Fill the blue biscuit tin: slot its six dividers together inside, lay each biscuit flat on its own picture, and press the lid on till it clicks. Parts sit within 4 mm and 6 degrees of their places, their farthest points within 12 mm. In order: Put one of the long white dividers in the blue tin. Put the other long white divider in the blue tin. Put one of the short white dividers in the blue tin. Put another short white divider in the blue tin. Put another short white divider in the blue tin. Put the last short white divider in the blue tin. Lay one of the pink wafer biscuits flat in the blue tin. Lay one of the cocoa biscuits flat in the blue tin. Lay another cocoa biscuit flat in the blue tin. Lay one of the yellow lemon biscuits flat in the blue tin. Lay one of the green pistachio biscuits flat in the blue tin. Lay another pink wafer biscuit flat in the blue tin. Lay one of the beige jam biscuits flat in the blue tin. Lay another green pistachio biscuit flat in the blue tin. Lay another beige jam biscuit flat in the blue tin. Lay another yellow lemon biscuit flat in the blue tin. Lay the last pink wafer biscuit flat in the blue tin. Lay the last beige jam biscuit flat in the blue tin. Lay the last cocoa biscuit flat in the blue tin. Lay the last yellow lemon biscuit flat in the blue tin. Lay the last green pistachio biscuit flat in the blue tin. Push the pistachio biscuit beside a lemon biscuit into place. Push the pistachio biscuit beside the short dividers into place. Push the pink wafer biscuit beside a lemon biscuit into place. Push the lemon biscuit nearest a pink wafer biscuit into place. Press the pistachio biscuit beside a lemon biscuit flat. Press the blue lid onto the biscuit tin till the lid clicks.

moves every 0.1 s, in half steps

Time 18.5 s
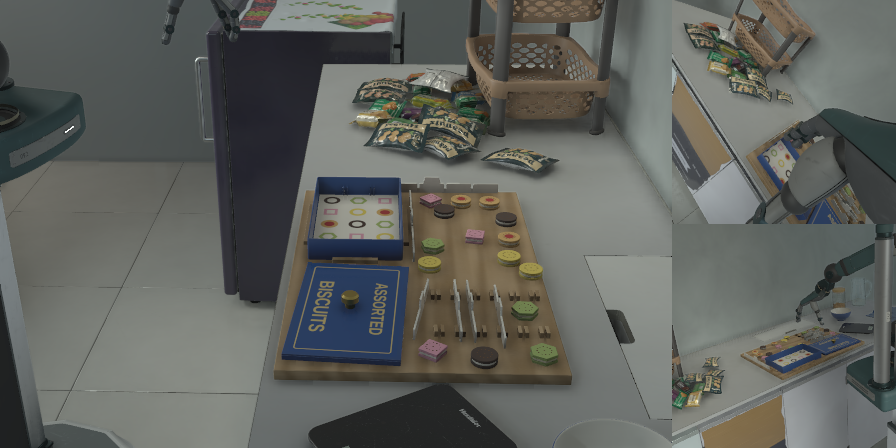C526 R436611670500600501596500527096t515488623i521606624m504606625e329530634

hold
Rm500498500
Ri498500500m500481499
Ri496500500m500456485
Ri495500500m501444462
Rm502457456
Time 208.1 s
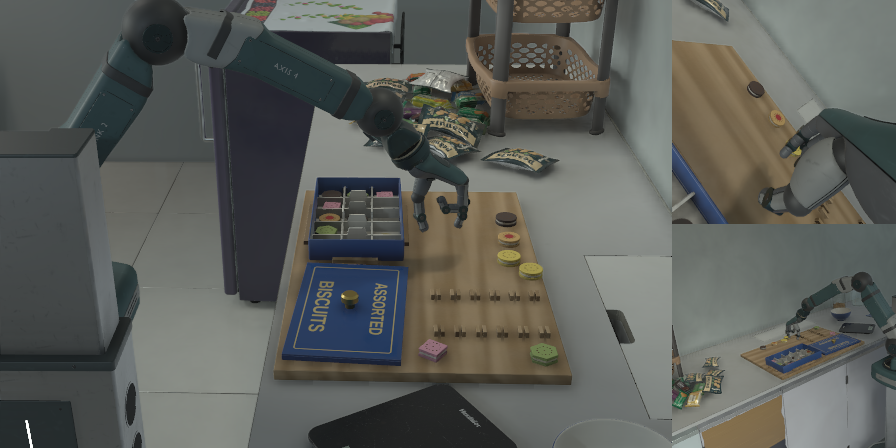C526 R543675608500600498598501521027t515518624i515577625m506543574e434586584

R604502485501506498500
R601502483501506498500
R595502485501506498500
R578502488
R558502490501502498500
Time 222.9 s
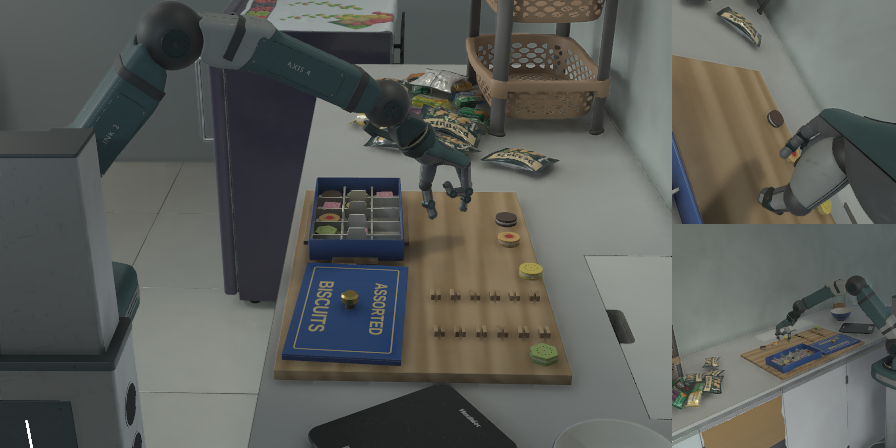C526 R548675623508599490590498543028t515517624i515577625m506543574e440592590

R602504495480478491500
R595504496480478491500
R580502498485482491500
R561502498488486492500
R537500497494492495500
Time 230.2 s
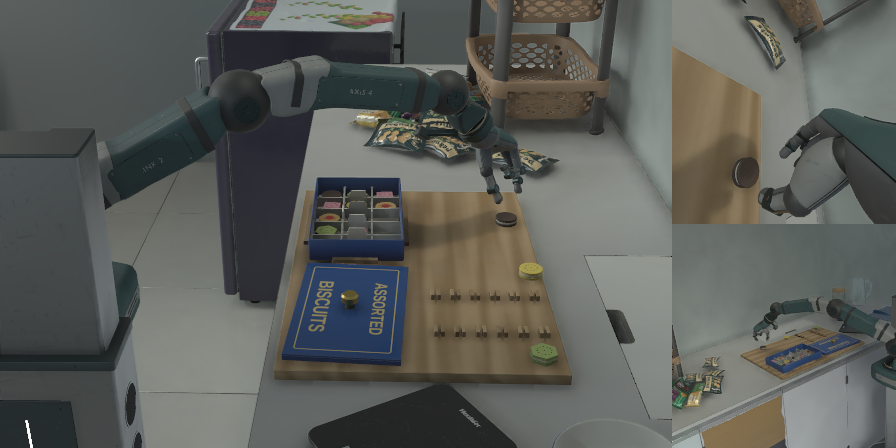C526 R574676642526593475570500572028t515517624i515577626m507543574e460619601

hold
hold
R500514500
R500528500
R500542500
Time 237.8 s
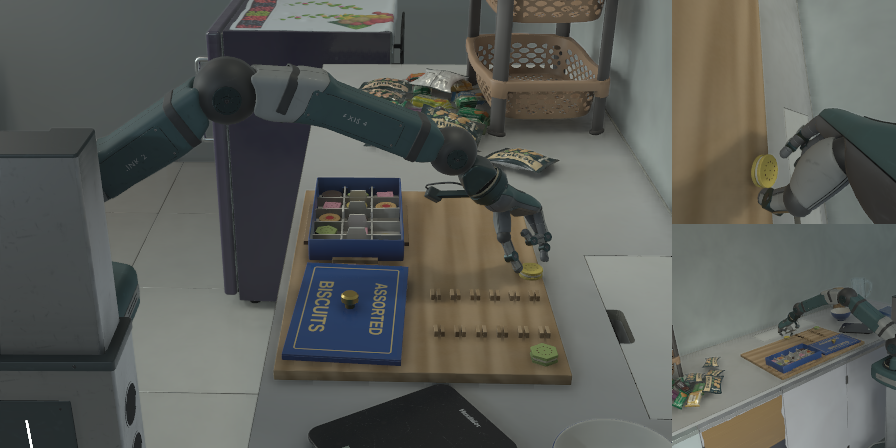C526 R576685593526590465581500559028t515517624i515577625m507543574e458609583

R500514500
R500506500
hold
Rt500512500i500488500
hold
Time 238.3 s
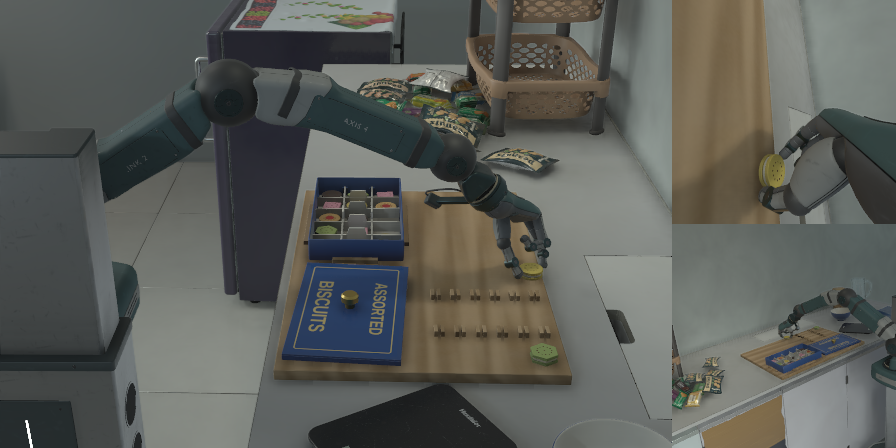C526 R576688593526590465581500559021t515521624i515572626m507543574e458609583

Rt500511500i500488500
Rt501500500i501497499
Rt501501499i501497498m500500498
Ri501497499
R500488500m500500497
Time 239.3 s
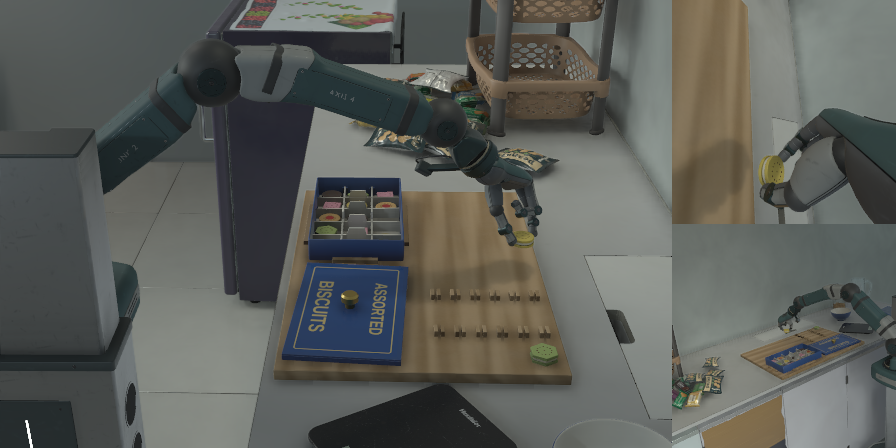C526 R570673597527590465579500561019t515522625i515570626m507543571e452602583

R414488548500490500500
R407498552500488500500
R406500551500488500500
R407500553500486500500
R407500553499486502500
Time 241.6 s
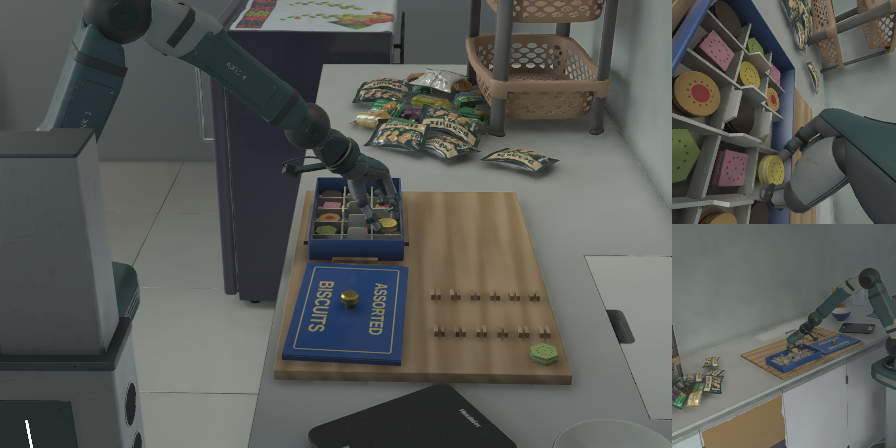C526 R518682626536589473560500580020t515522624i516571625m507543570e420580588

Rm500500501
Ri500502500m500500502
Rm500500503
R500486500m499500503
R500462500
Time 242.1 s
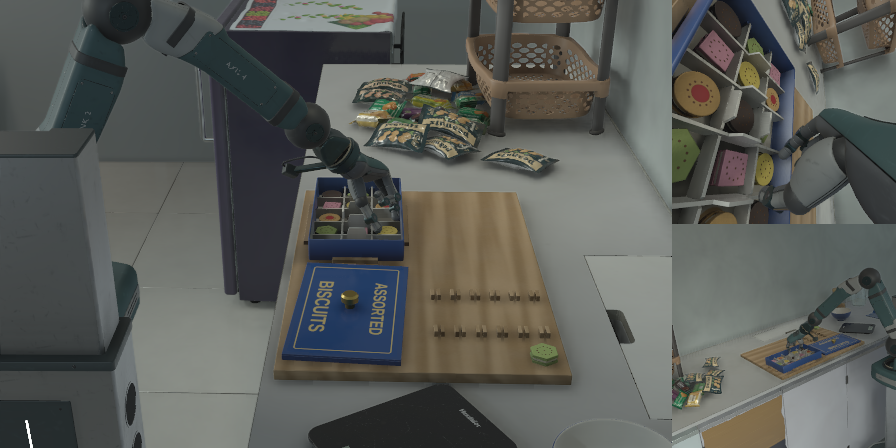C526 R518682626536589473560500580025t515519624i516574625m507543572e420580588

R511454481504508502500m500500502
R532466446506522505500
R549486419510532507500t500496500i499504500
R557496407512536508500
R556500405513538506500
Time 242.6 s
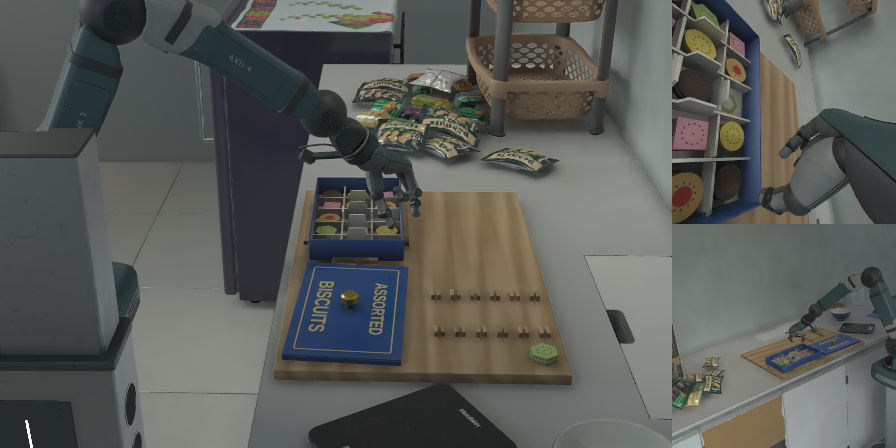C526 R526675612527592473574498567029t515517624i515577625m507543574e420579584

R557500403513538506500i500501500
R556500400513538506500
R556500398513538506500
R557502397513536506500
R560502396514536504500
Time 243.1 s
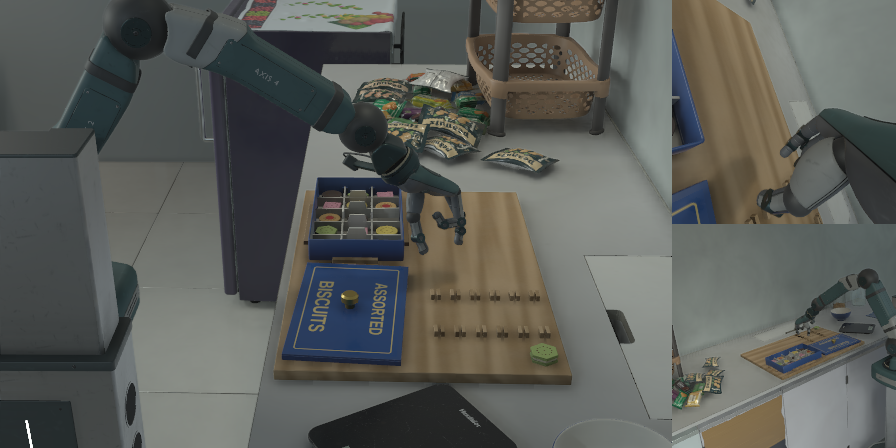C526 R540675588513597478592497538031t515515624i515578625m507543574e430584578

R559502393514536502500
R559500393514536502500
R557500392514536502500
R559502393514536502500
R557502392514534502500
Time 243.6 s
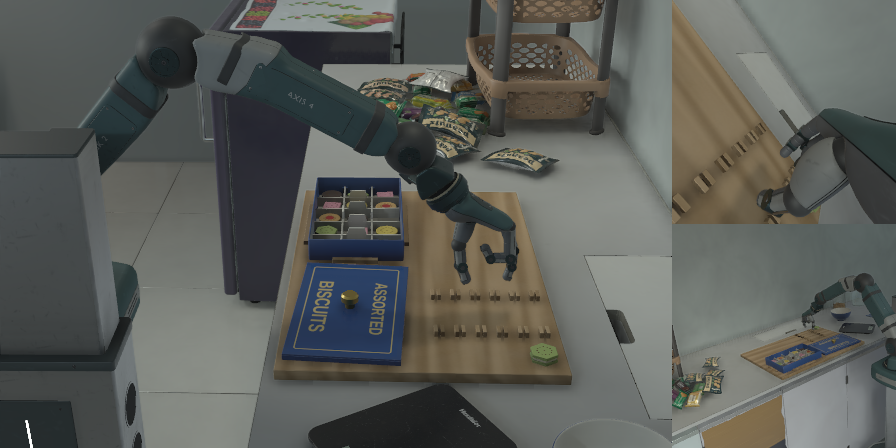C526 R555675562504599488600497506031t515515624i515578625m507543574e443592570

R557502392513534501500
R555502396513532500500
R554502399513532500500
R547500414512526499500
R536500433507520499500
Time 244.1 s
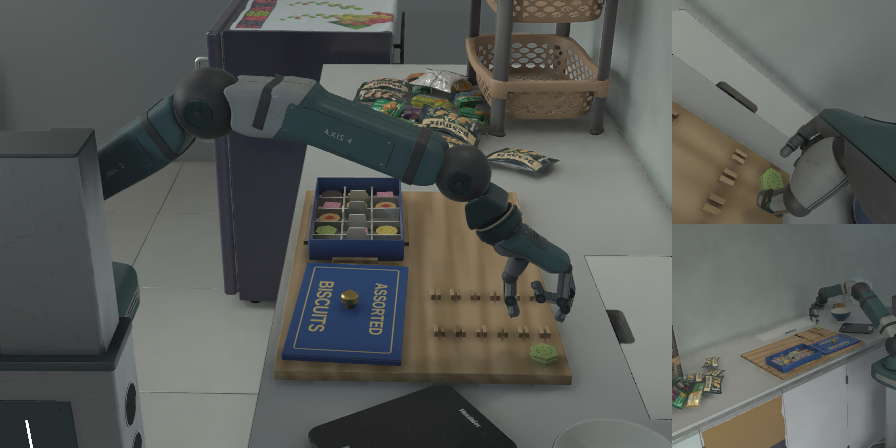C526 R569676537500600500597500477031t515515624i515578625m507543574e455607559

R519500458504512500500
R508500482
hold
hold
R498500499
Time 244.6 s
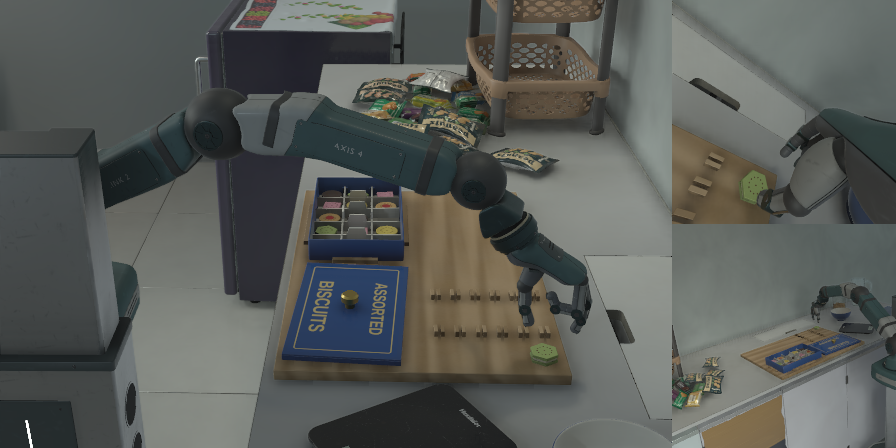C526 R572676532500600502596500472031t515515624i515578625m507543574e458612557

R498502499501504498500
R498504499506508496500
R496508498509516495500
R494512499514520493500
R492516498515522492500
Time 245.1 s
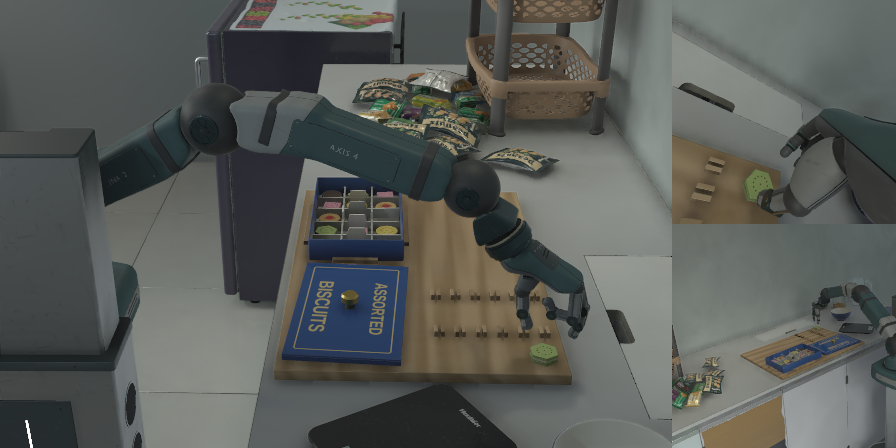C526 R571678532505599510592499461031t515515624i515578625m507543574e457610557

R492516498517524492500
R492520498516522494500
R494526499511516494500
R496532500508510497500
R498536499
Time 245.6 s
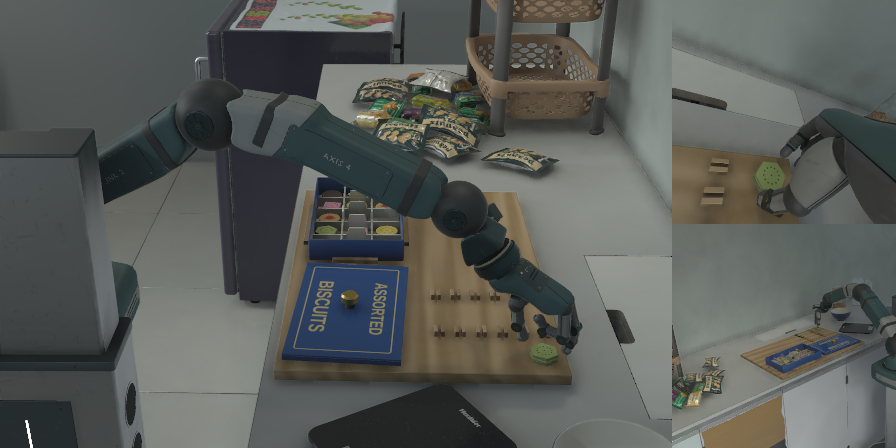C526 R570685532511598519585500447031t515515624i515578625m507543574e456609557

R500528500
R500514500
hold
hold
R500500500500500500500t500512500i500488500
hold
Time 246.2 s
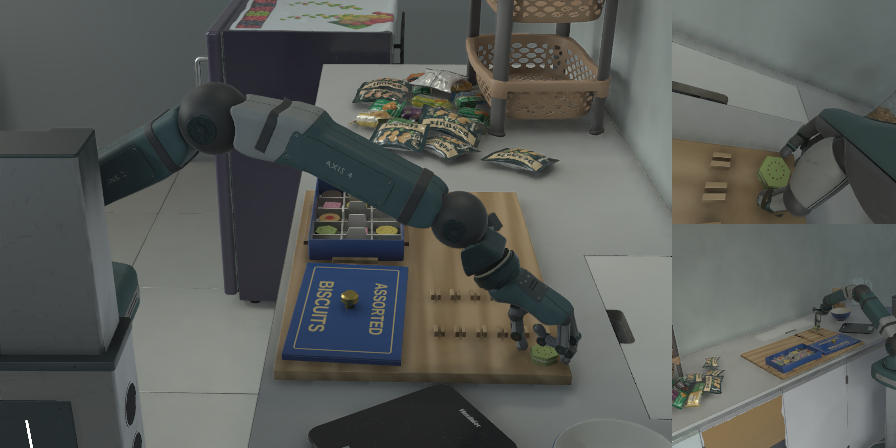C526 R570687532511598519585500447028t515517624i515576625m507543574e456610556

Rt500512500i500488500
Rt501501499i501497499
Rt500502499i501496499m500500498
Rm500500497
R500500500497496501500t500505499i500496499
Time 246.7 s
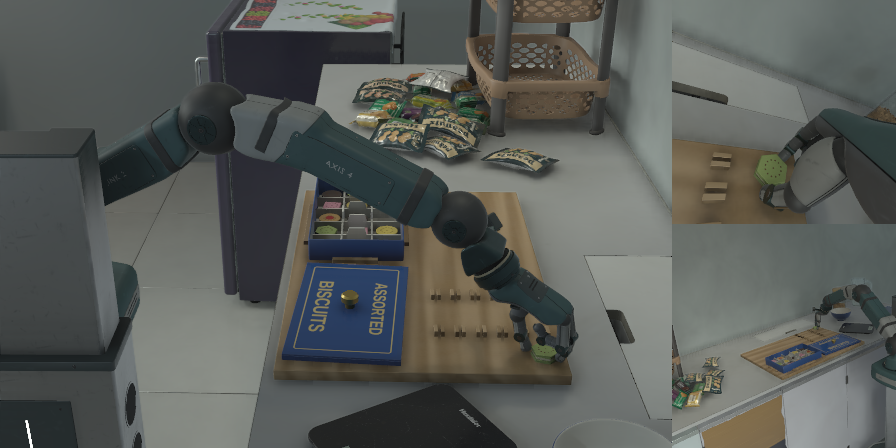C526 R570687532511598519585500447021t515521624i515571625m507543573e456610556

R502498501492490503500m500500497
R501498503489482506500
R503498504483476508500
R503500504481470509500
R503500504479468508500
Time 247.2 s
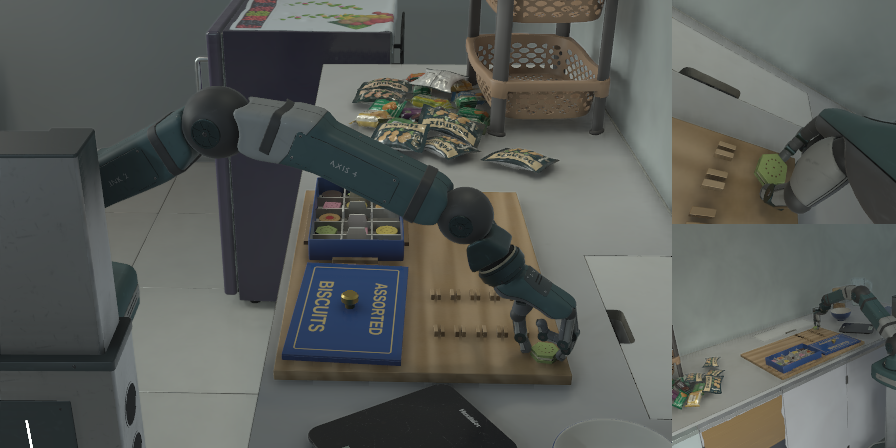C526 R570687532504600508593499463020t515522624i515571625m507543570e458612557

R500500504479468508500
R500500504477468507500
R500500504478468505500t500502500
R500500504477468502500
R499500506478468501500t500508501i500498501m499500505
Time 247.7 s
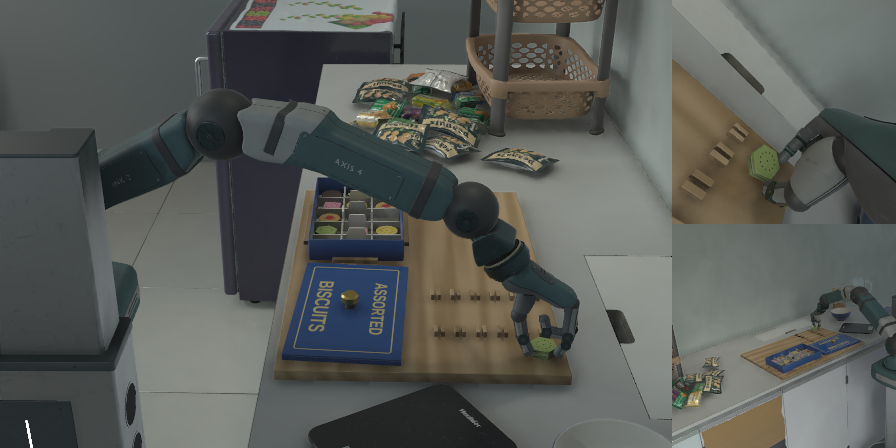C526 R570687532499599488600500491015t515526624i515567625m507543570e458612558

R499500506476468500500t500503501
R499500506476468500500t500503500i500497500
R497500505475470497500t500503500i500495500
R497500505476470495500t500503499i500497499m500501500
R496502505476472495500t500501500i500499500
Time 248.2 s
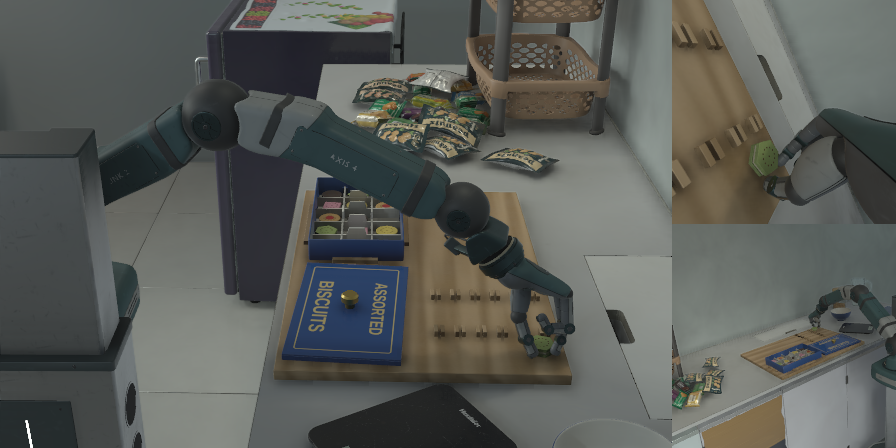C526 R570687533507594467598499519007t515531624i515563625m506543574e457609559

R499502502484482497500t500502500i500498500
R500500500t500499500i500501500
Rt500501500i500498500
R500500500500500500500i500498500
R500486500t500503500i500497500m500500499
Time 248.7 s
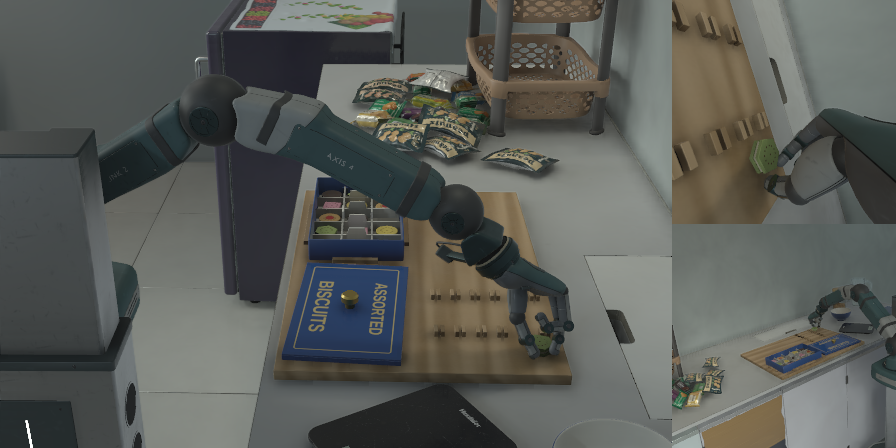C526 R570687533511591461596500527006t515532624i516562625m506544574e456608560

R500470500m500500498
R500450500t499500500i500499500m500499500
R500438500m500500501
R500440500t500499500
R500454500
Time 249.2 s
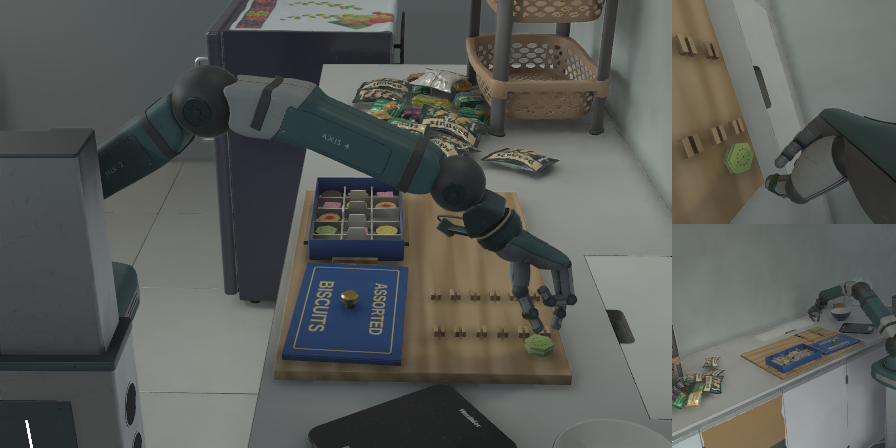C526 R570676533511591461596499527004t515533624i516560625m506544574e454605561

R500474500
R500488500
hold
hold
R500502500504506500500t500497500i500503500
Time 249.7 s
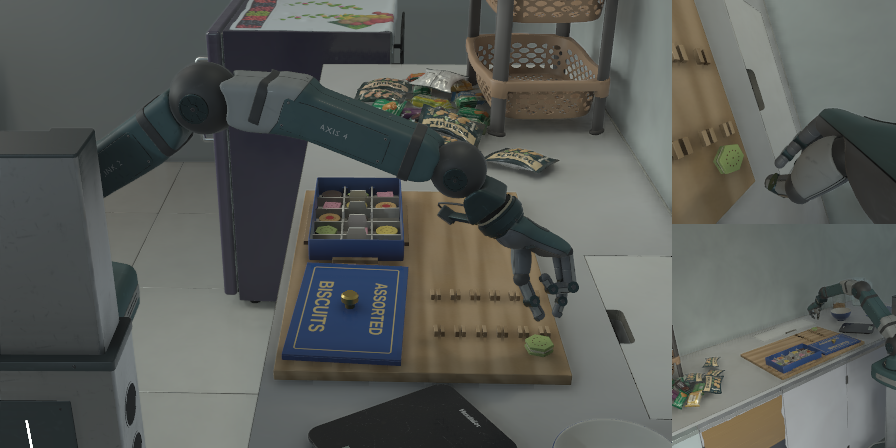C526 R570672533511591461596500527004t515533624i516560625m506544574e453604561

R499504502512514499500t500485500i500515500
R499504502518520500500t500482500i500518500
R498504504522526499500i499514500
R498504504525528498500t500493500
R498506504527530499500
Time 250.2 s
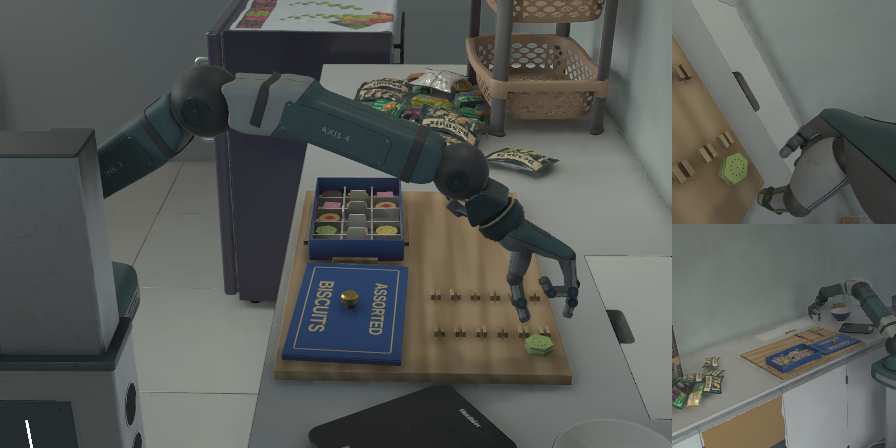C526 R570673534506597475600496508030t515516624i515577625m506544574e454605560

R499506502527530499500i500501500
R499506502525530498500
R498506504525530498500
R498506504524530500500
R498506504524530500500
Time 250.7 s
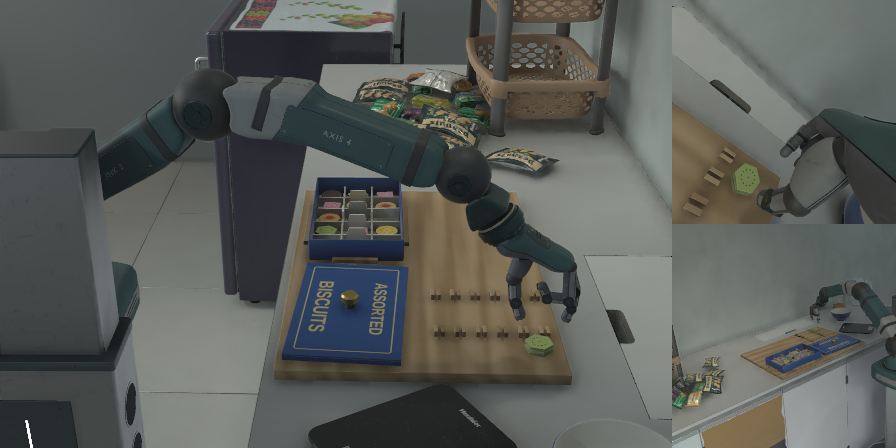C526 R570675535503600497598496480031t515515624i515578625m506544574e455606559

R499506502522528499500
R497504501518522500500
R497504501512516499500
R499502502
hold
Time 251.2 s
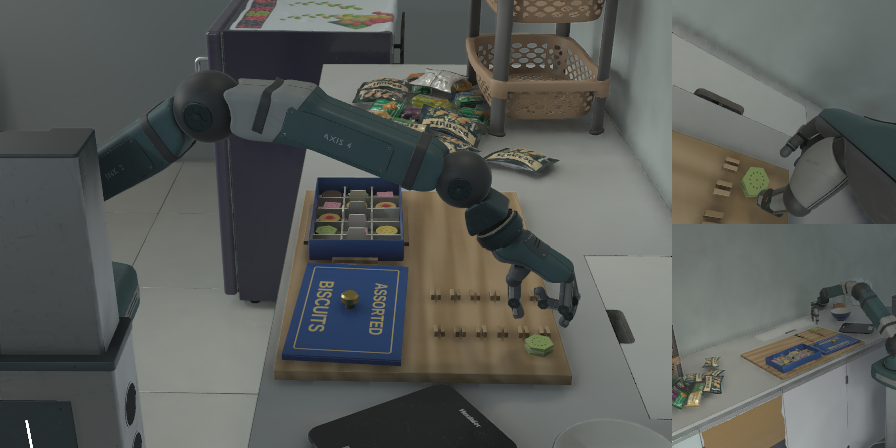C526 R569676536504599510593500463031t515515624i515578625m506544574e455606559

R500500500500500500500
R500500500
R500502500
R501512503
R502528505500498500500
R501540507
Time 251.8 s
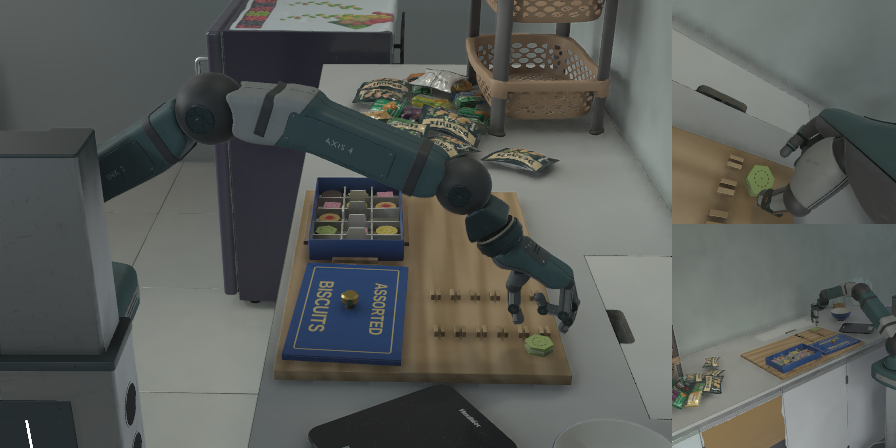C526 R570680537504599510593500464031t515515624i515578625m506544574e455607559

R501544507499498502500
R500540504
R502530501
R500514500
hold
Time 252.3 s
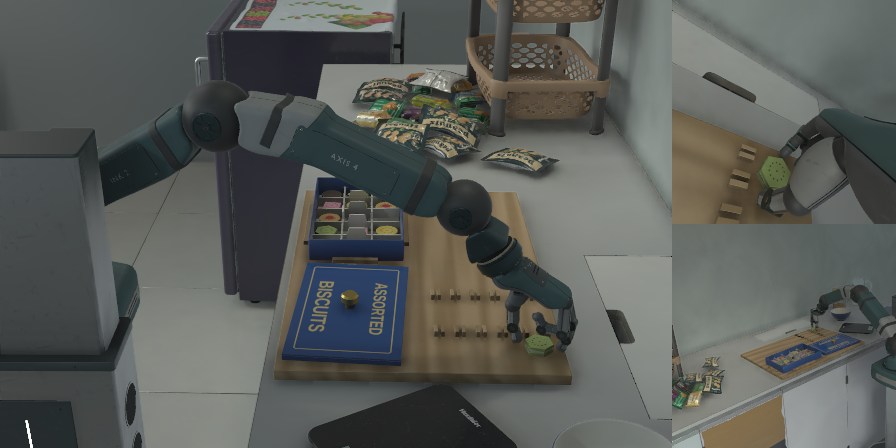C526 R570687538503599510593501464031t515515624i515578625m506544574e457610559

hold
Rt500506500i500494500
Rt500512500i500488500
Rt500512500i500488500
Rt500502500i500496500
R500500500498498499500t500501499i501497499m500500499
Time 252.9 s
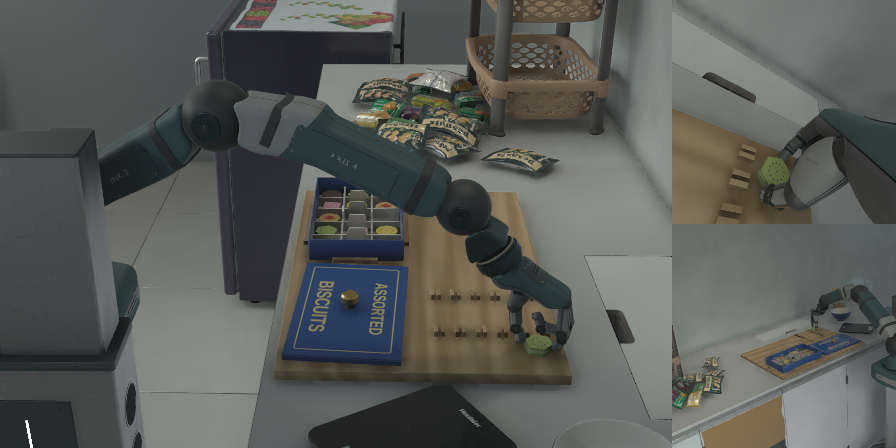C526 R570687538503599510593500464023t515521625i515573626m506544574e457610559

R500502500496492500500m500500497
R501500503490486502500t500503499
R501500503485478504500i500498499m500500497
R501500503480472506500
R500500504478468505500
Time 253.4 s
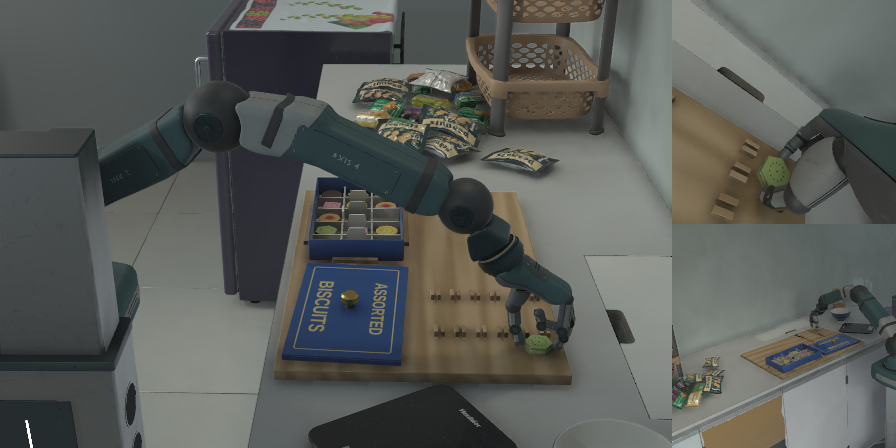C526 R570687538500600499598500479024t515520624i515573625m506544571e458610559

R500500504477468502500
R500500504477468502500
R499500506478468501500
R499502506476468500500
R499502506475468497500
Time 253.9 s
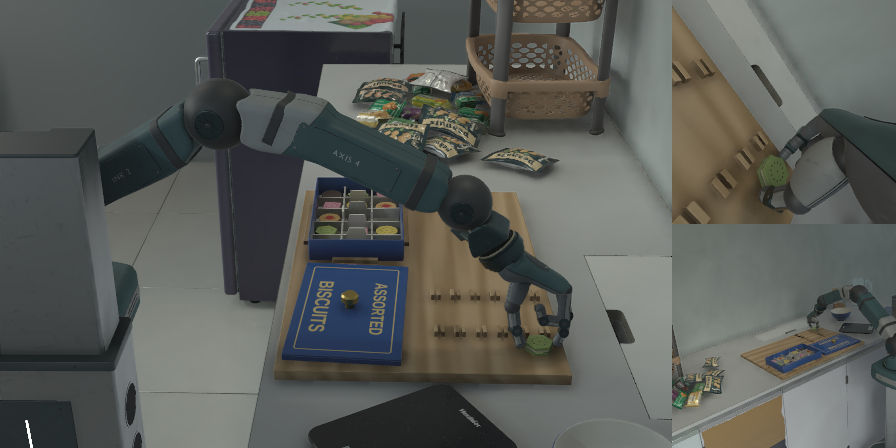C526 R570688538502598478600500508024t515520624i515573625m506544570e457610561

R497500505475470497500
R496500505476470495500
R496502505475472493500
R496502503473472492500
R496502503472474489500
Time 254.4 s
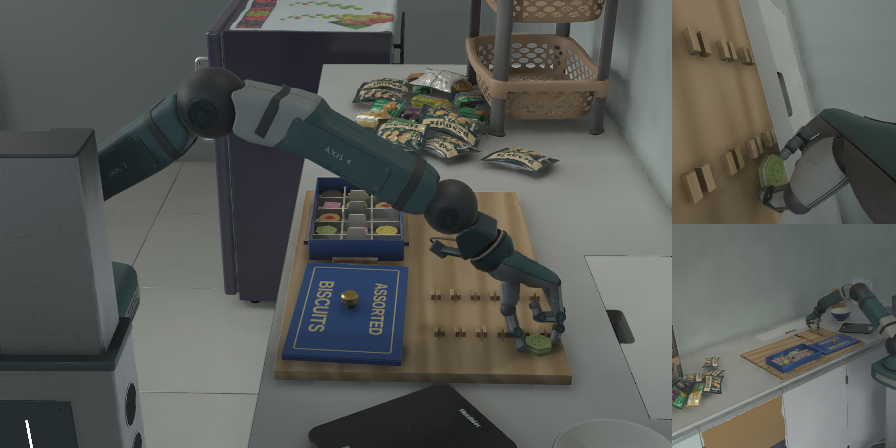C526 R570688539513591460595500531024t515520624i515573625m506544570e455606563

R496500505473476487500
R496482505476480489500
R497456507481484493500i500498500m500500499
R489432519490490498500i500498500
R480422537498492499500
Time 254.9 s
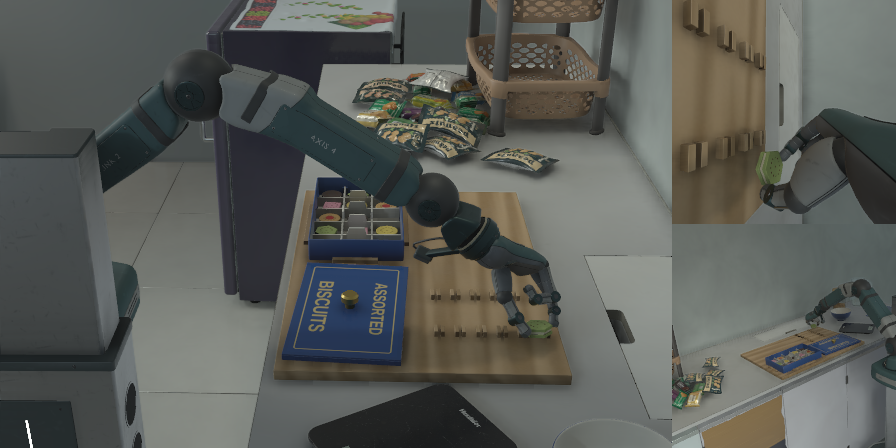C526 R569680540530579447587500549021t515521624i515571625m506544570e450600565

R465444565502492501500t500502500
R452478588502488501500i500498500
R445498603502486501500
R446500605502484501500
R446500605501484503500t500502500i500497500
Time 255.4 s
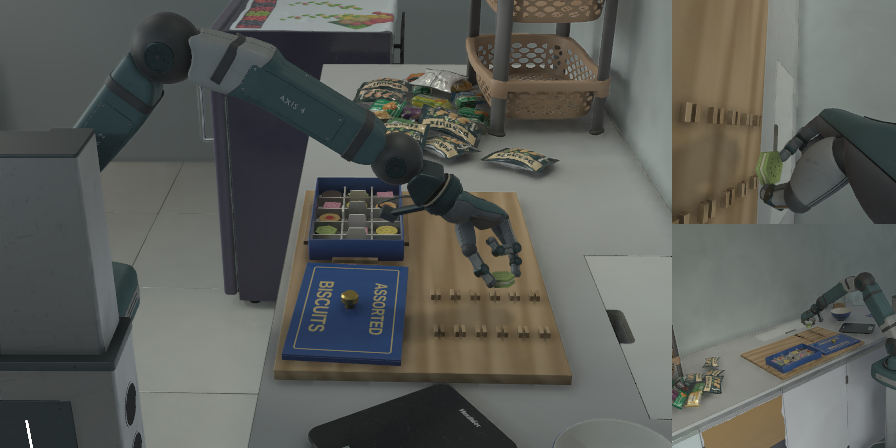C526 R557672562536580451581500558021t515522624i515571625m506544569e438589572

R447500603501484503500
R446500605501482503500t500503500
R446500605502482501500
R446500605502482501500
R446500605503482504500
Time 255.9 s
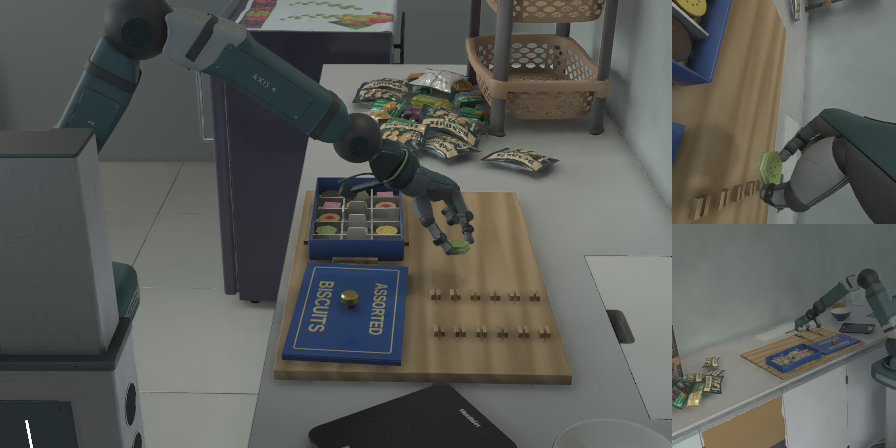C526 R544672588542580458571500571020t515522625i515571625m506544569e428583580

R446500605501480503500t500503499i500496499
R446500607501480503500
R446500607502480501500
R446500607502480501500
R446500607501478503500
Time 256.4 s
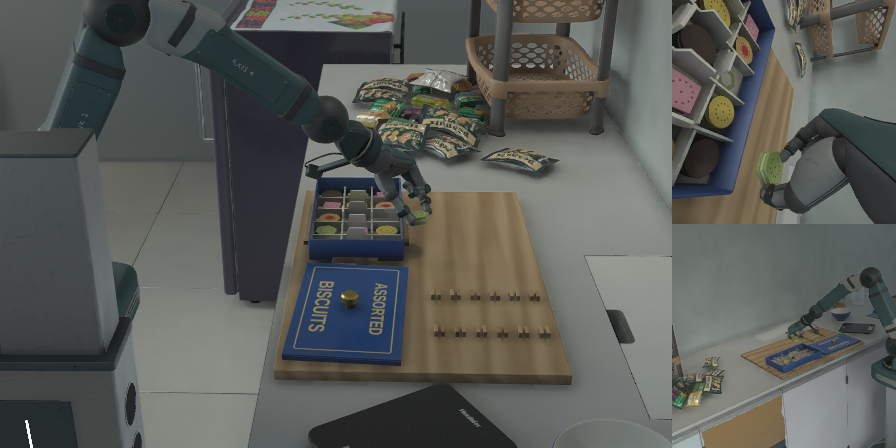C526 R530672615548581467557500582020t515522624i515570625m506544569e420580585

R446502605501478503500
R449506600501480503500
R454514589502482501500
R469528561502488501500
R486540531
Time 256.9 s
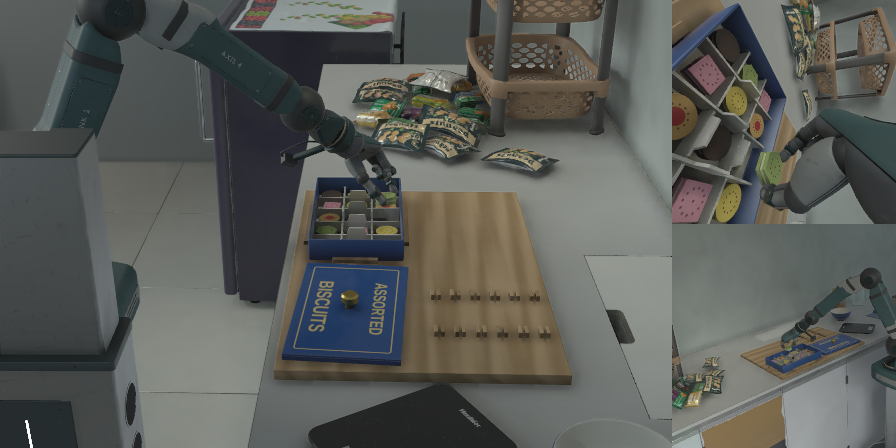C526 R519675637552582475543500590020t515522624i515570625m506544569e418579590

R495540511
R497534505
R498520504
hold
hold
